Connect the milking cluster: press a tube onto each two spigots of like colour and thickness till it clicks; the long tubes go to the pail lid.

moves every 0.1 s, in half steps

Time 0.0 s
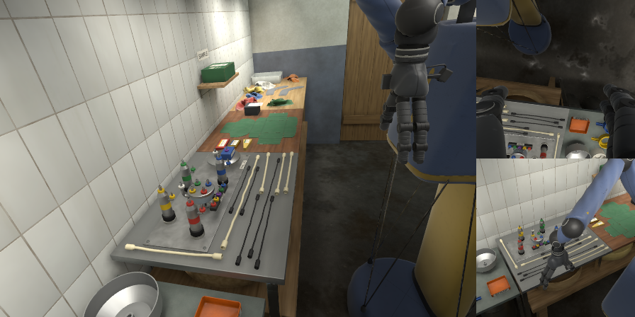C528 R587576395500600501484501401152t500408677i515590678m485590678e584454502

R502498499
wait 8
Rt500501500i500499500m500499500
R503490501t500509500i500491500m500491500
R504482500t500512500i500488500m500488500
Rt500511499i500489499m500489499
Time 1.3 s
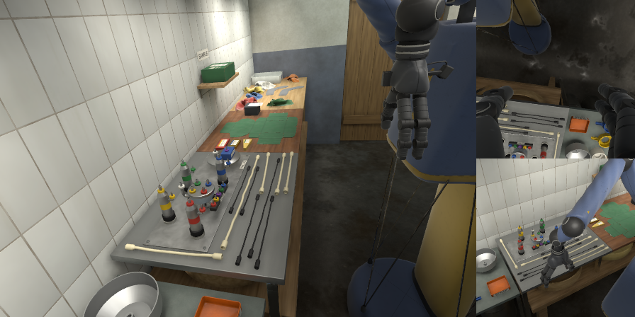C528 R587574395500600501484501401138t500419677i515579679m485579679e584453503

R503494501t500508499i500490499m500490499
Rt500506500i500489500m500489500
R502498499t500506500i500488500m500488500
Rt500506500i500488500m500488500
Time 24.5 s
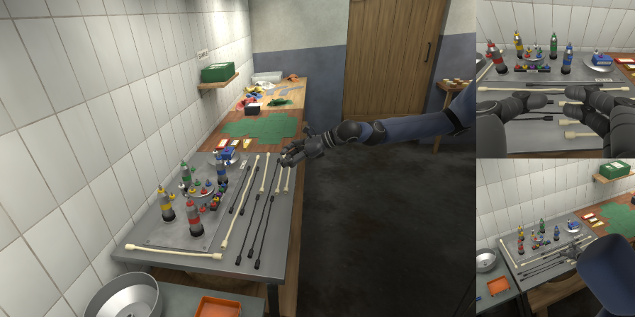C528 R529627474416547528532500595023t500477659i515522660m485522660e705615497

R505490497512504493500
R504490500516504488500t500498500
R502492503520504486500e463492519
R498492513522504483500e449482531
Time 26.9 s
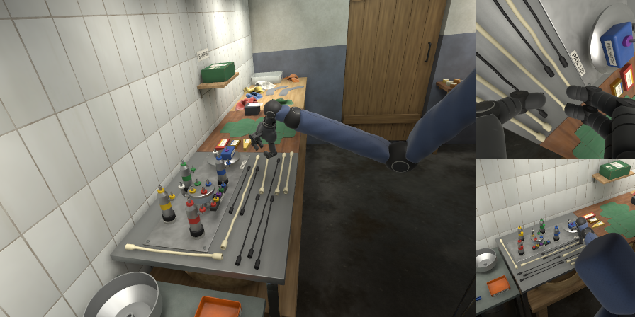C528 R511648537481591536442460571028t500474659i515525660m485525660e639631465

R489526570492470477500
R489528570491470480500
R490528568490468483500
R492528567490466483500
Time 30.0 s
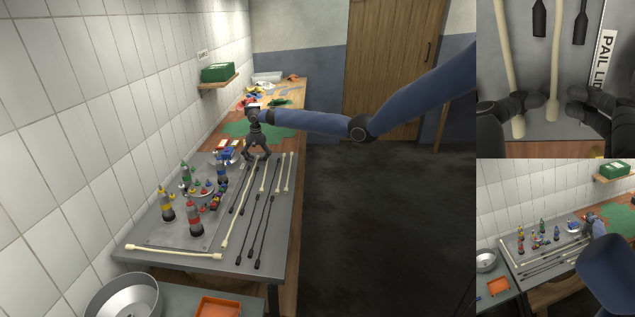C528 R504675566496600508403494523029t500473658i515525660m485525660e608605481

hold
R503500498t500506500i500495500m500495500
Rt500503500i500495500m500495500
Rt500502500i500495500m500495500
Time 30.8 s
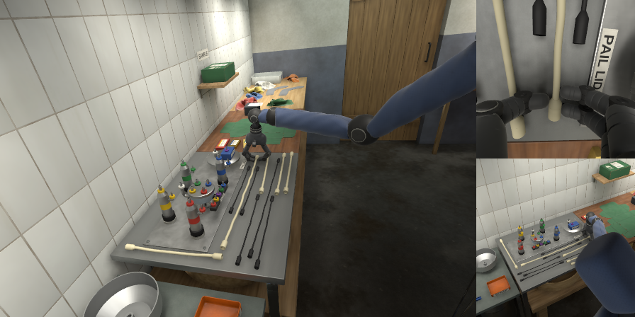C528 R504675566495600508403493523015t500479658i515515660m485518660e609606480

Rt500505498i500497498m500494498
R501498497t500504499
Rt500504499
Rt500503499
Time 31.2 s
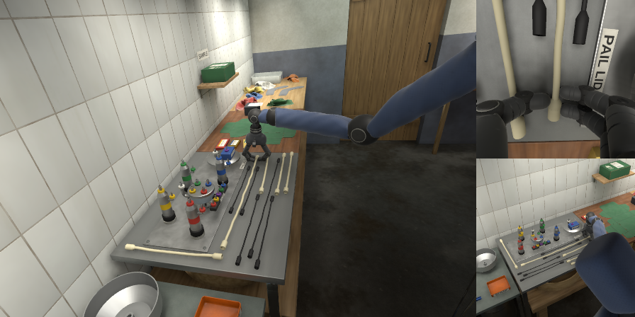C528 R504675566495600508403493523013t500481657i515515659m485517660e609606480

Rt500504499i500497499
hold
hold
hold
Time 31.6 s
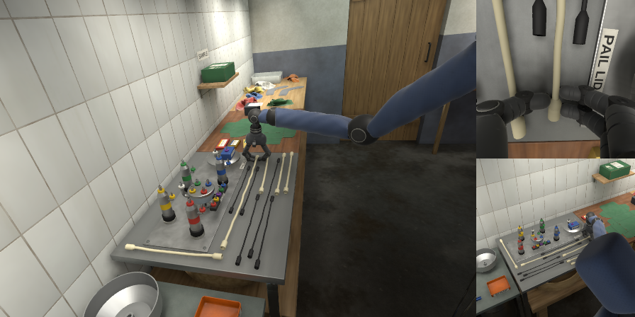C528 R504675566495600508403493523012t500481657i515515659m485517660e609606480

hold
R502500496
hold
R502498496
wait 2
R502484496506506503500t500507497i500494497m500492497
R502470496513512506500t500511495i500491496m500489495
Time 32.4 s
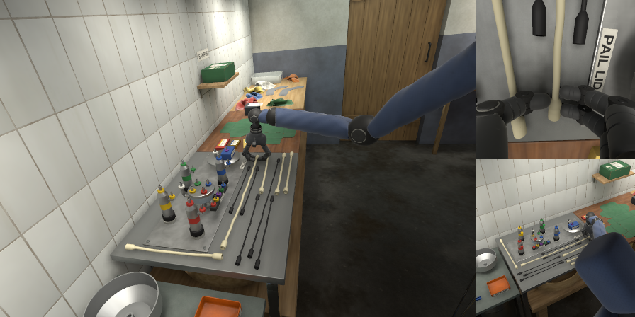C528 R504675566494599508403493523012t500481657i515514659m485517660e610607480

R503458494519518510500
R504452491525524511500t500507497i500495498m500492497
R505450488527528515500t500507497i500495498m500491497
R505450488529530518500t500509496i500493497m500490496
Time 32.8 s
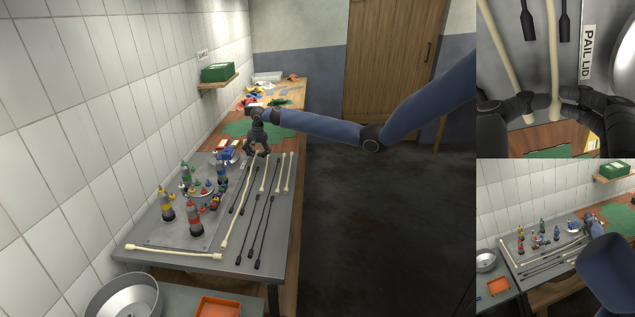C528 R504666565489596527410479538010t500482658i515513660m485517661e621616477

R505454488526532522500t500510495i500492496m500489495
R503456489526532525500t500512494i500491495m500487494
R503456489523532528500i500490495
R501458486522530531500t500512494
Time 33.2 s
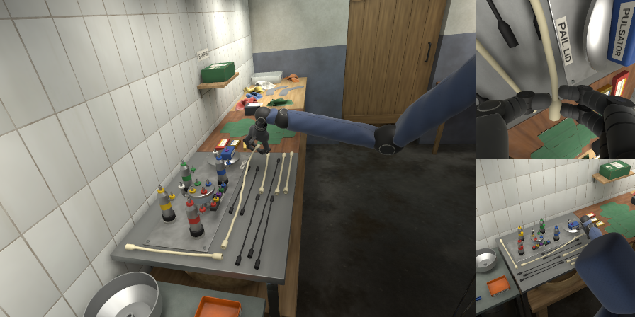C528 R505657563482586547426456551009t500483658i515512659m485516661e636620482

R501458486518528536500
R501458486516526537500
R502458487513522539500
R500458488514516540500
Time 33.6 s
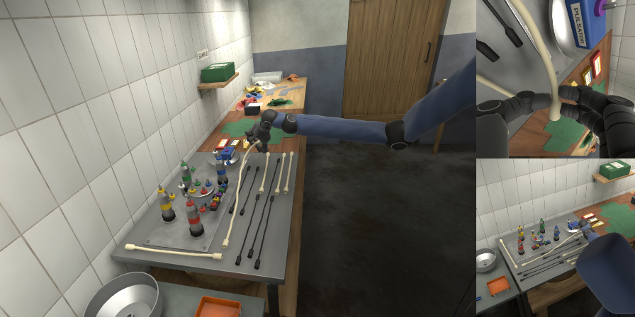C528 R504649561471574561452434557009t500483658i515512659m485516661e648619489

R498462488517508541500
R496460489521502541500
R494462490523494540500e557488527
R492466491524486537500
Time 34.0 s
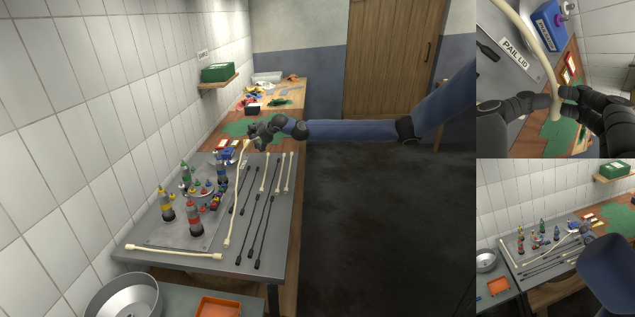C528 R503641559453554570476416549009t500483658i515512659m485516661e661617495

R492468493524482535500
R490472494522480534500
R488474495516476532500
R488478495513474532500e540502505
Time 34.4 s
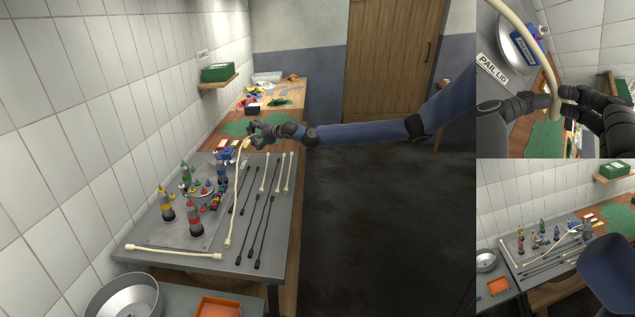C528 R499635558433531568492406534009t500483658i515512659m485516661e671618496

R487478498510476534500e532498507
R484480500504474535500
R482480501499474535500
R480482502495474535500
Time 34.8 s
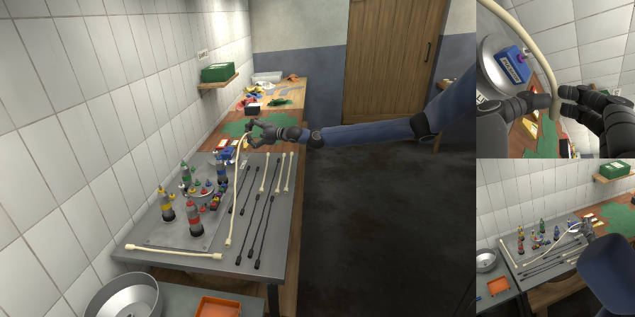C528 R495630558418510556509405531009t500483658i515512659m485516661e677617497

R478484501490476535500
R476484502486476536500
R473484501480478534500i500492496
R469486502475478533500
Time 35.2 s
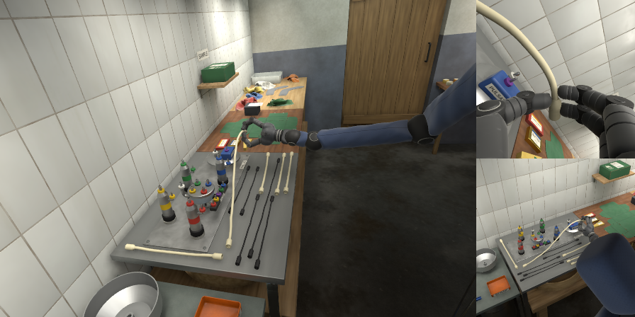C528 R489627558409493541526414544009t500483658i515512659m485516661e674619495

R465488504471480530500
R464490505467482528500t500508497i500495498m500491496e443506484
R460490502463482524500t500506498i500497499m500492497
R455492502460482518500
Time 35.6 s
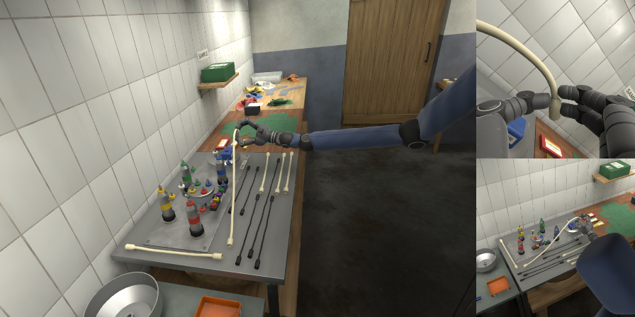C528 R480625558407483532535434567010t500482658i515512660m485517661e663621491

R452496504460484514500i500496498
R449500504458484508500
R445502504458480503500t500508496i500495497m500490495
R441506506460480498500t500510495i500494497m500489495
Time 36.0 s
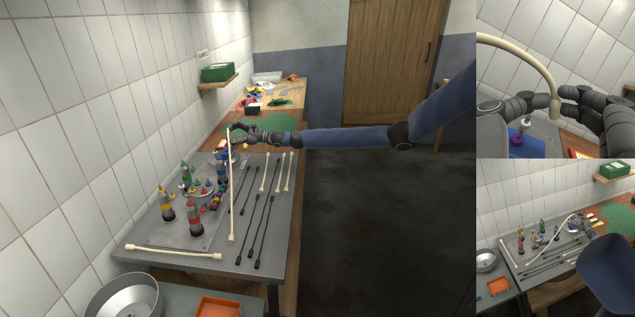C528 R469626559404485525529460587010t500482659i515512660m485517662e650620489

R439514507462478494500t500511494i500493496m500488494
R440520504465476490500t500512494i500492496
R447522505468476488500t500513493i500491495m500486493
R455524502471476486500
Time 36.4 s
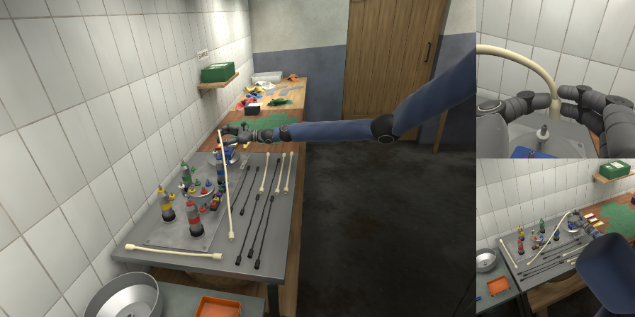C528 R455631560401494511512483598009t500483658i515512660m485517662e635611493

R467522503479478487500t500513493i500491495
R479520503484480488500
R488516500488484491500
R496508500492488493500
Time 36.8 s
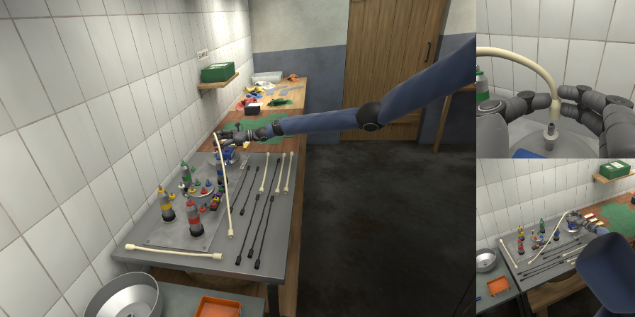C528 R450637560400502499499495600008t500483658i515511660m485517662e623599499

R501504497
hold
R503496494499498498500
hold
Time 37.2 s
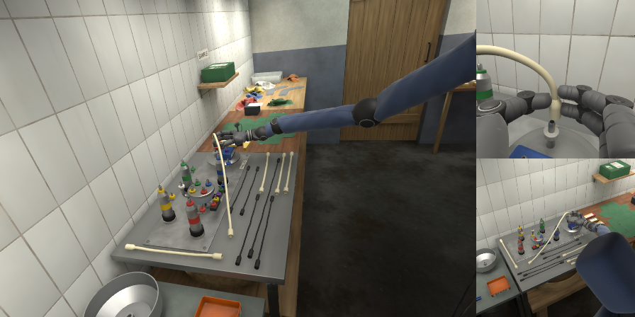C528 R449638561400504494494498600009t500483658i515511660m485517662e620596500

hold
hold
hold
R504492495
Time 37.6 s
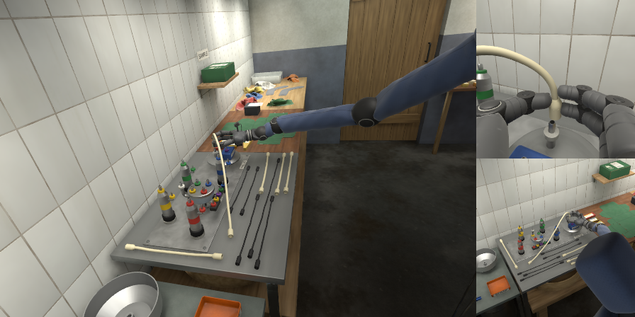C528 R449638561400504494494498600009t500483658i515511660m485517662e620596500

hold
hold
R504494495
hold
hold
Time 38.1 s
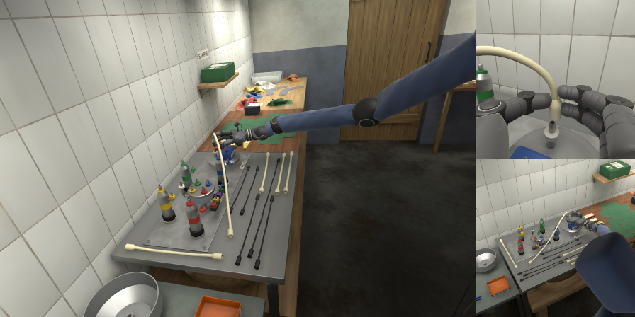C528 R449638561400504494494498600009t500483659i515511660m485517662e621596500

R503496494498500497500t500517489i500487492m500481489
R505498493495500491500t500518489i500486492
R505500493493500488500i500487493m500481490
R506500494494500490500t500514492i500491495m500484492
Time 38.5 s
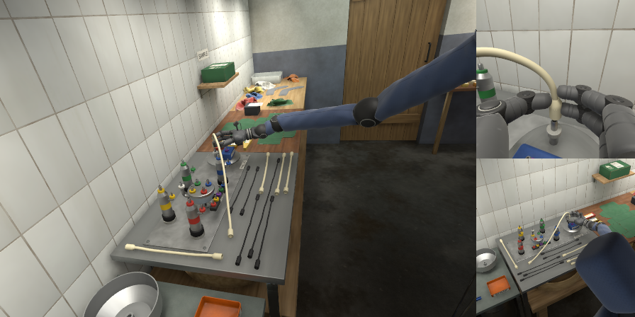C528 R449639560401510494494502600008t500483658i515511659m485517662e622597501

R504504495495500491500t500511494i500493496m500487493
R504504495t500509495i500495497m500488494
R502504496
R502506496t500510495i500493497
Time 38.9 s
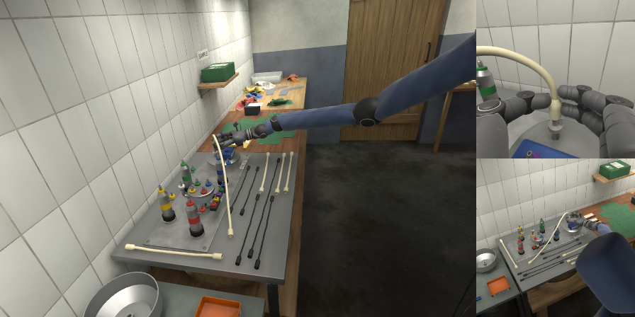C528 R449641560401513494494504600010t500482659i515511660m485517662e622596501

R502504496t500512494i500492496m500486493
R504504495t500514492i500490495m500484492
R504504495t500516491i500489494m500483491
R504508495t500518490i500488493m500482490
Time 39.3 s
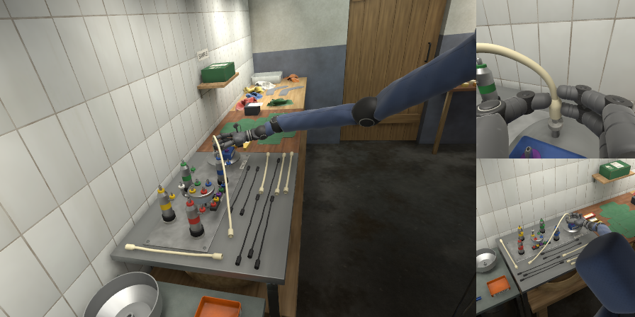C528 R449643560401512494494504600009t500483659i515510659m485517662e621596501

R504510495t500519488i500487492m500480489
R505510497
R505514497
R504514495
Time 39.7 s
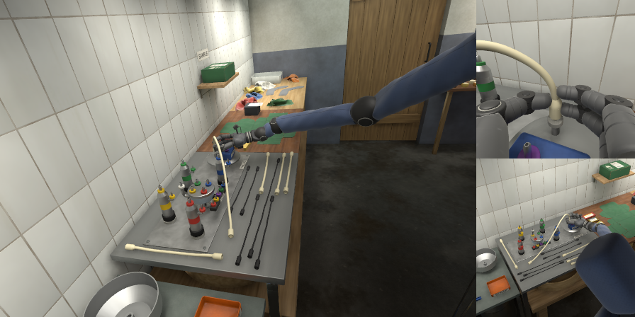C528 R449645560401512494494504600008t500483658i515510659m485517662e619595500

R506514494
R506516494
R504520495
R507524496
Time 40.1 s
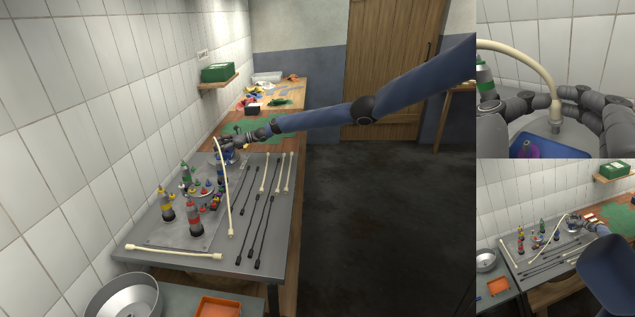C528 R449645560401512494494504600008t500483658i515510659m485517662e617594500

R507526496
R506524494
R509526495
R509530495
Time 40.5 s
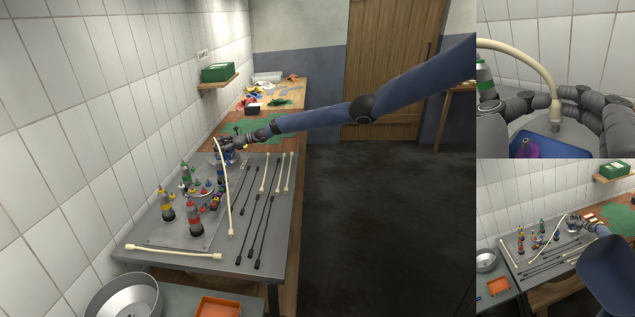C528 R449646560401512494494504600008t500483658i515510659m485517662e615593500

R509534495
R508536493
R502500499500500500500
hold
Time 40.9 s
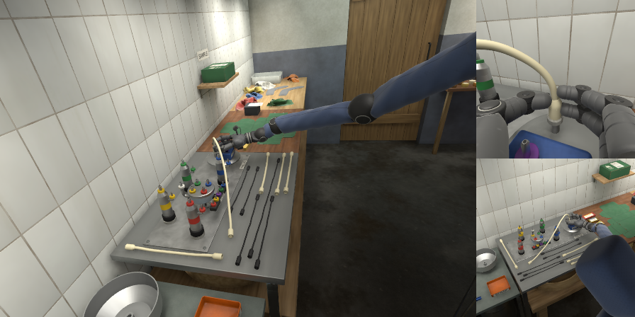C528 R449646560401513494494504600008t500483658i515510659m485517662e615592500

hold
hold
hold
hold
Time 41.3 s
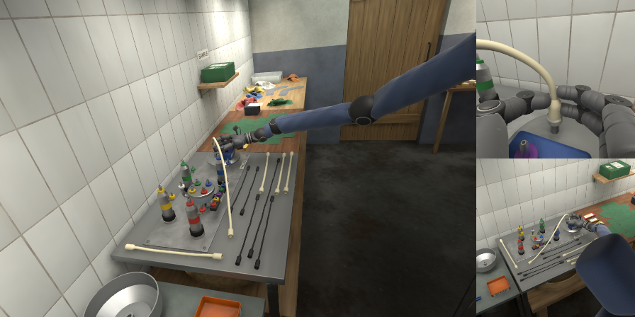C528 R449646560401513494494504600008t500482658i515510659m485516661e616594500

R503500498
R503496498
R503490498
hold
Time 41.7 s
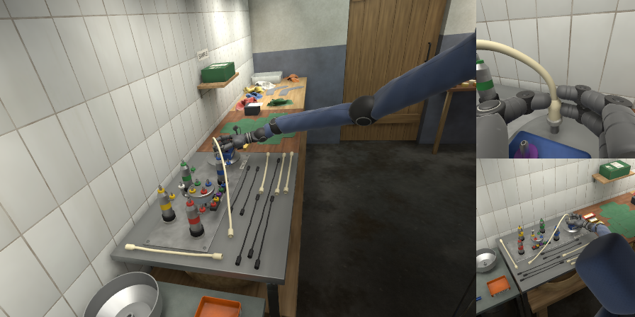C528 R449646560401513494494504600008t500482658i515510659m485516661e617594500

R503490498
hold
hold
R505492497500500500500
hold
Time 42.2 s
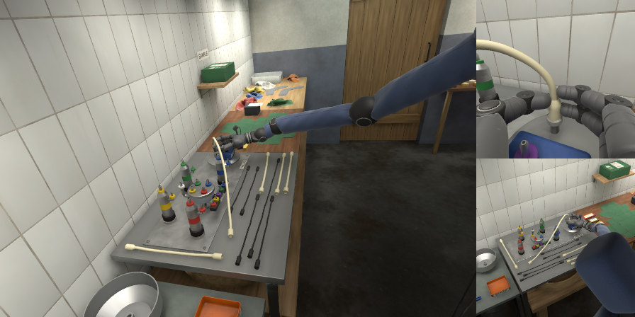C528 R449646560401513494494504600008t500482658i515510659m485516661e618595500

hold
hold
R505492497500500500500
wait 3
Rt500519489i500488493m500482490
R503492498501500502500t500512493i500495496m500489493
